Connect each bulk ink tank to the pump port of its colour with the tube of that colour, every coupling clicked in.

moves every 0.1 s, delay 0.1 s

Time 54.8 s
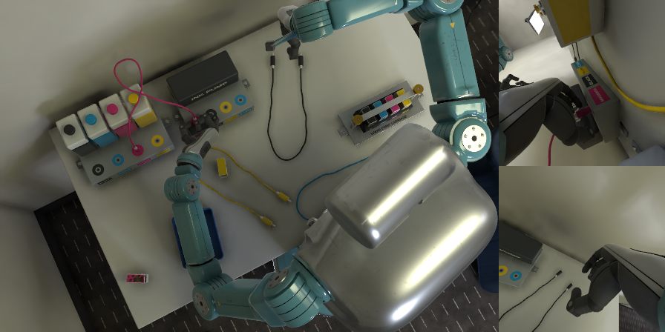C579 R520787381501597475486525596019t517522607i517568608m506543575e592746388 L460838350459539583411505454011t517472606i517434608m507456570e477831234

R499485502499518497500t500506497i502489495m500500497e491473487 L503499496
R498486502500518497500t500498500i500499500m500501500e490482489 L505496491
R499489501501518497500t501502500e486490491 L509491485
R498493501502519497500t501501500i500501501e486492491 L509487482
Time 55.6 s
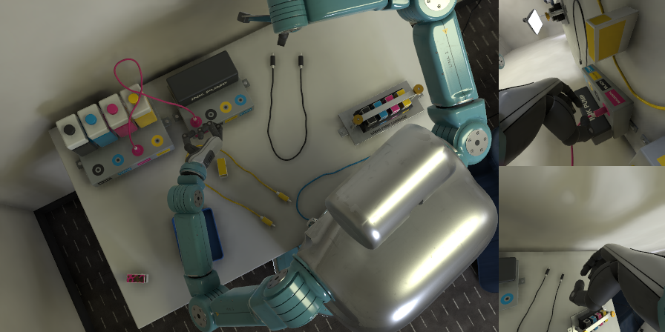C579 R518779383495597478540522589006t518531605i519560606m506543573e581736380 L462826341456543579412499452011t517471606i518434608m507457574e471827228

R498511500505518498500 L471467494489489503500
R498514500506517498500 L469470496490486503500e481483521
R498518500507517499500 L470475498492485502500e485486521
R499522500508517499500 L472479499494484501500e488488520
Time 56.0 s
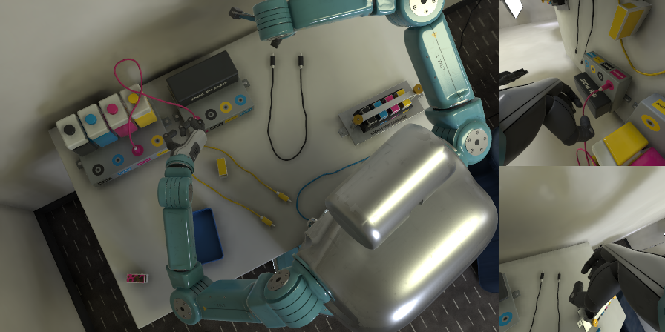C579 R517784383493599488563513577010t518529606i518565607m506543575e575738379 L449813338441552562423487438011t517471606i518434608m507457574e463819237

R498525500508516499500 L476483500496484500500
R498527500509516500500e487509496 L481486500497485500500
R498531500509516500500e487511496 L486491500498486500500
R498533499510516500500 L490494501499488500500
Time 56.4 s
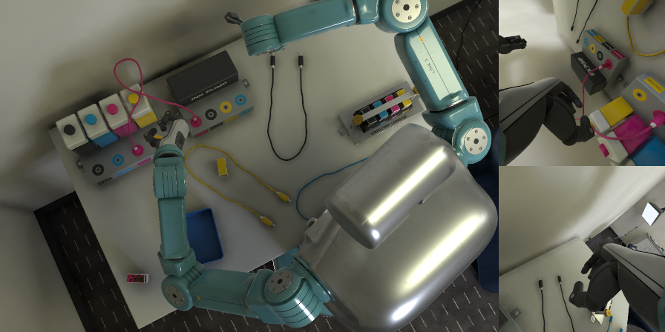C579 R517796384493600503580504560010t518529606i518565607m506543575e569742377 L439806337429555544439483423011t517471606i518434608m507457574e460816244

R498536500511516501500 L495497501500493500500
R498538500511515502500
R498539499511515502500 L500500500500500500500
R499540499511515502500
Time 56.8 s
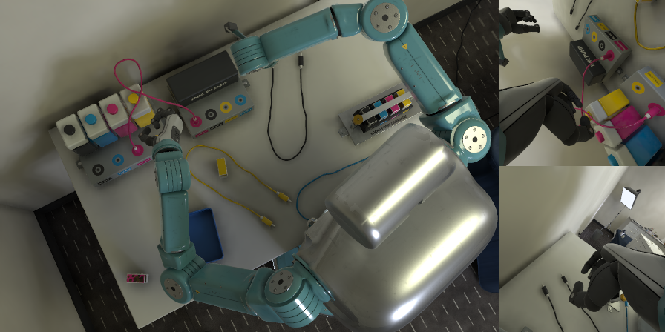C579 R516811384494598520592497540010t518529606i518565607m506543575e562751375 L437805337425555538446482418011t517471606i518434608m507457574e460815246

R498540499512514502500
R498540499512513503500
R498538499512513503500
R499537499512513503500
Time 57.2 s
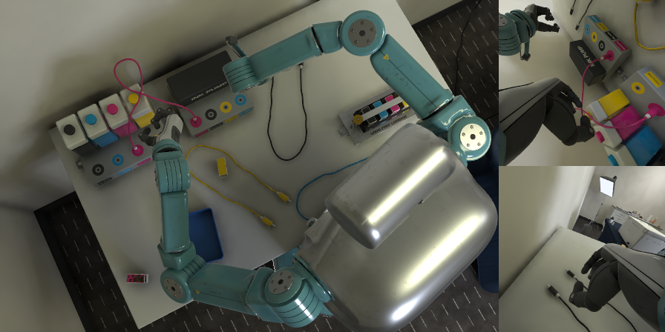C579 R515828385497592538598495519010t518529606i518565607m506543575e555763371 L437805337425555538446482418011t517471606i518434608m507457574e460815246

R499533499512512504500
R499529498511510504500e492530490
R499524499508508503500e496531493
R500520499506505502500e498526494
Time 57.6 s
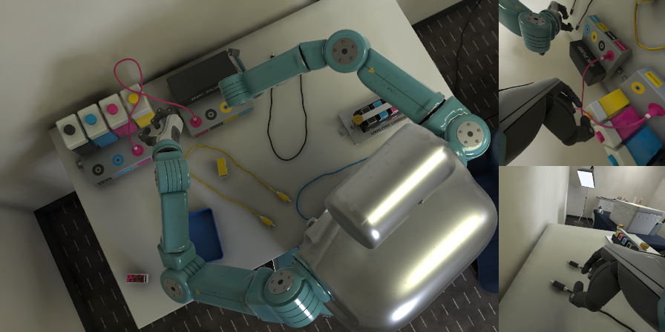C579 R515842385501585553600498502010t518529606i518565607m506543575e551776367 L437805337425555538446482418011t517471606i518434608m507457574e460815245

R500514500504503501500e499518496
R500508500502502501500e500512498
R500504500e501508500
Re501505501
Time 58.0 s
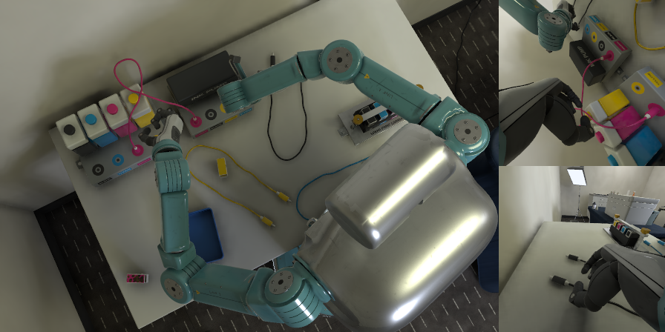C579 R515847385502582557600500497010t518529606i518565607m506543575e551782366 L437805337426555538446482418011t517471606i518434608m507457574e460815245

R500501500
hold
hold
hold
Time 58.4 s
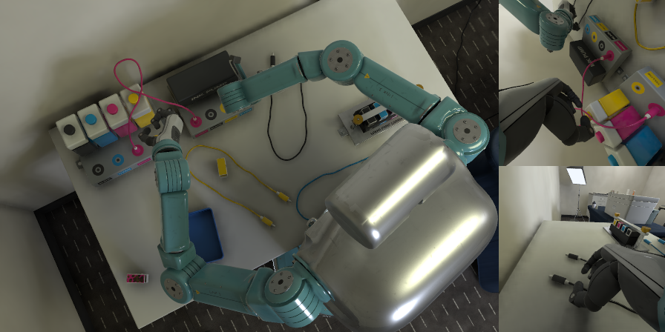C579 R515847385502582557600500497010t518529606i518565607m506543575e551782366 L437805337426555538446482418011t517471606i518434608m507457574e460815246

R500502509501498500500
R501504518501497500500e505504505
R501507521500497500500
R501510519500497500500
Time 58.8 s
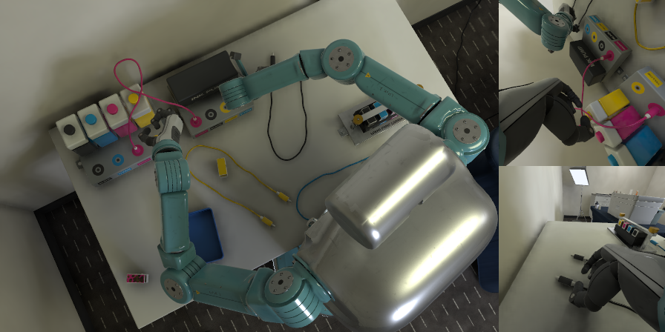C579 R515849391500582557600500500010t518529606i518565607m506543575e553784367 L437805337426555538446482418011t517471606i518434608m507457574e460815246

R500511514
R500511509500499500500
R500510505
R500508502
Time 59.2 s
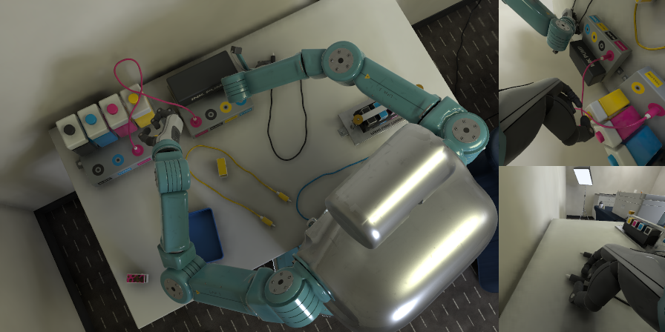C579 R515854395499582558600500502010t518529606i518565607m506543575e553786367 L437805337426555538446482418011t517471606i518434608m507457574e460815246

hold
hold
hold
R500501500t500504501i500496501e502504501
R500499500
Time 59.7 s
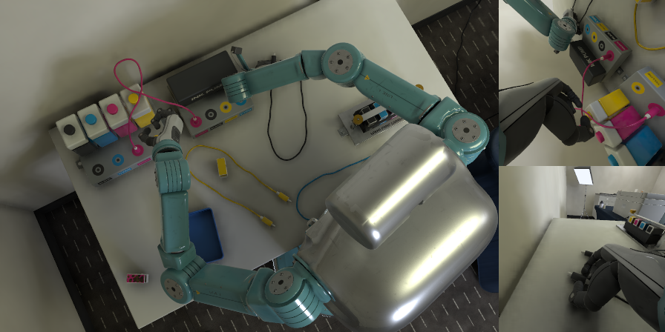C579 R515854395499582558600500502010t518529606i518565607m506544575e553787367 L437805337425555538446482418011t517471606i518434608m507457574e460815245

Ri500496500
Rt499503500i500495500
Ri500495500
Rt499497500i500497500
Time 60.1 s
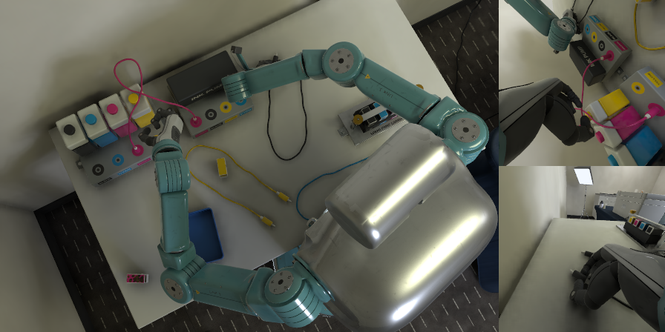C579 R515854395499582558600500502004t518533607i518560608m506543575e553787367 L437805337426555538446482418011t517471606i518434608m507457574e460815246

Rt500504496i501494496m500500498
Rt502513493i503488492m500500497
Rt503519489i504484489m500500497
Rt502515492i502487492m500500497
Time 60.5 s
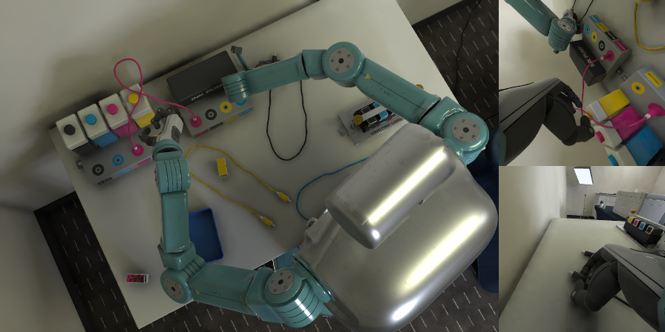C579 R515854395499582558600500502002t518534605i520558607m506544572e553787367 L437805337426555538446482418011t517471606i518434608m507457574e460815246

Rt502513495i501488494m500500497
Rt502508497i501491496m500500497
Rt502507497i500492496m500500497
Rm500500497
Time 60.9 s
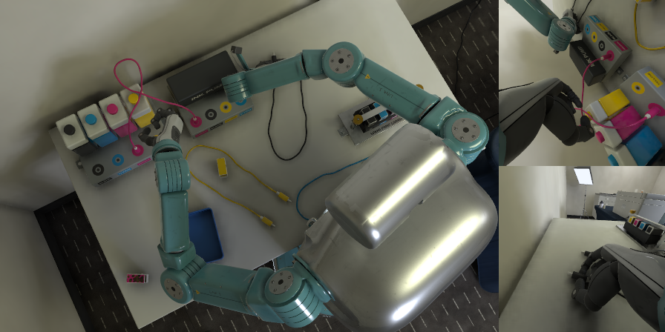C579 R515854395499582558600500502001t517535606i520558608m506544569e553787367 L437805337425555538446482418011t517471606i518434608m507457574e460815246

R500500500m500500497
hold
R500497500m500500497
R499485498500501501500
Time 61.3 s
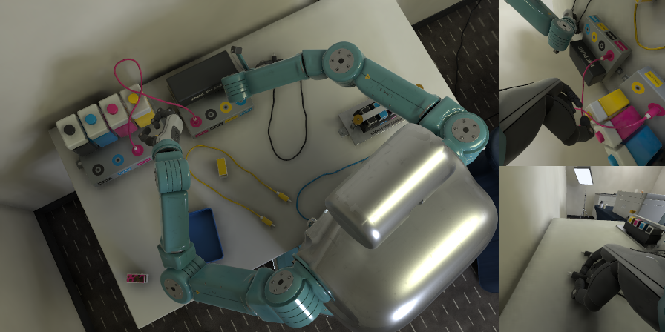C579 R515853395499582558600500502001t518535606i520558608m506544566e554787367 L437805337426555538446482418011t517471606i518434608m507457574e460815246

R497471497498502502500e501478508
R495466496496505506500i500492495m500501499e501469509
R493467495494509509500e502467508
R492468494492511511500e504470508
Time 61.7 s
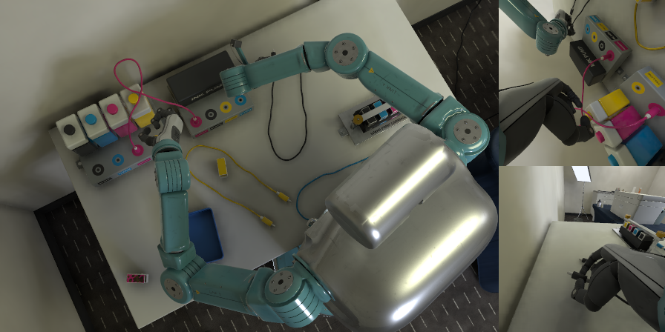C579 R514842394497584555600506497002t518535606i519558608m506544563e554775371 L437805337425555538446482418011t517471606i518434608m507457574e460815245

R491467493491512512500e505471507
R490467491491512512500e505474505
R489468490491512512500
R489469490491512512500
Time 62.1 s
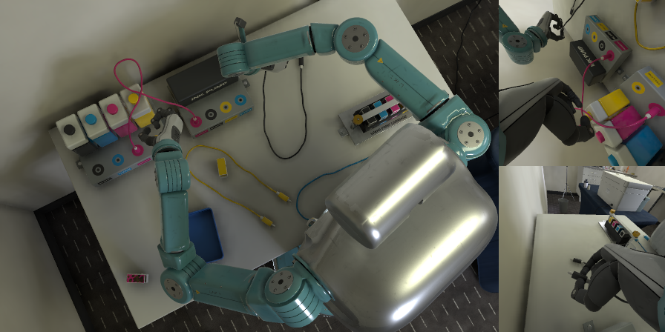C579 R509828390490589545595522477002t518534606i518558607m506545563e557764373 L437805337425555538446482418011t517471606i518434608m507457574e460815245

R488470490491512512500
R488471490491512512500
R487473489491511512500
R487475488492511512500
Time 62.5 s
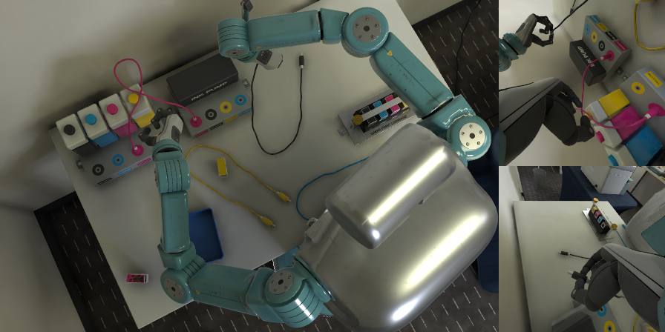C579 R504815385481591536584534458002t518534606i518558607m506545563e559759375 L437805337426555538446482418011t517471606i518434608m507457574e460815245

R487477488492512512500
R487478488491512513500
R486480488491512513500
R487483488491512512500
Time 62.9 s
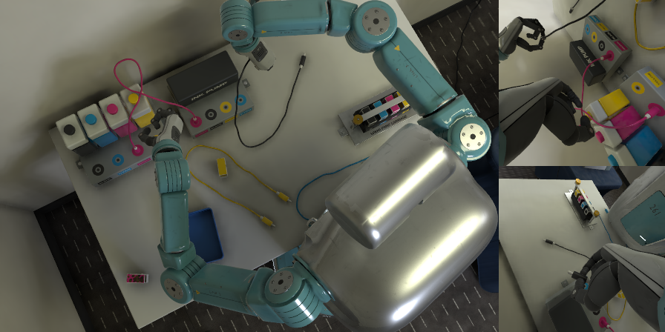C579 R497805379469591529567542439002t518534606i518558607m506545563e562756377 L437805337426555538446482418011t517471606i518434608m507457574e460815245

R487486487491512512500
R486488487491512512500
R486490487491511513500
R486493487491511513500
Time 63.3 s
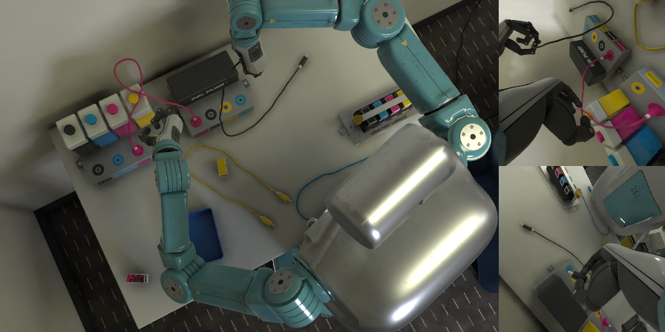C579 R491799374458587524547544423002t518534606i518558607m506545563e566756379 L437805337426555538446482418011t517471606i518434608m507457574e460815245

R487495488491512512500
R487498487492512512500e511513509
R487501487492512513500
R487503488491512513500
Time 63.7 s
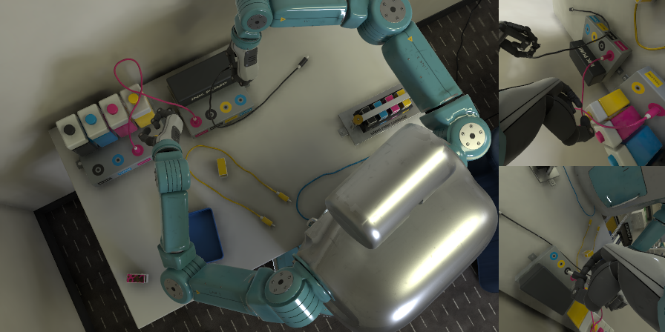C579 R484797368446581522524540412002t518535606i518558607m506545563e570761383 L437805337426555538445482418011t517471606i518434608m507457574e460815245

R487505488491511513500
R488509487491511513500t503508497i502491495
R488512488491512512500t502507497i501492495
R488515488491512512500i502492495
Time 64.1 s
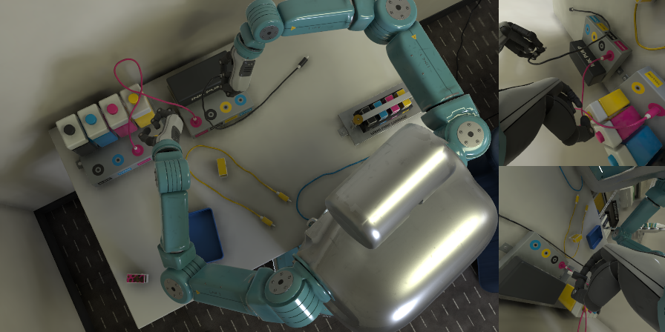C579 R478800363435573523501531405002t518534606i519558607m506545563e575768386 L437805337426555538445482418011t517471606i518434608m507457574e460815245

R489518489492511512500
R490521489492511513500t502508497i502491495
R490524490491512513500t501507497i501492495
R491528491491512512500t502508497i501491495
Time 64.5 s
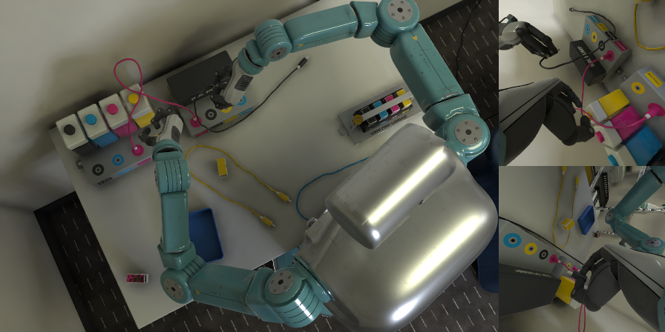C579 R473808358427563527479517404002t519534606i519558607m506545563e579777388 L437805337426555538445482418011t517471606i518434608m507457574e460815245

R492530492492511512500t502510496i502489494
R493534492492510512500t502512494i502488492
R495536493493509511500t502510496i502489494m500501499
R497534495496506507500t502512494i499487491
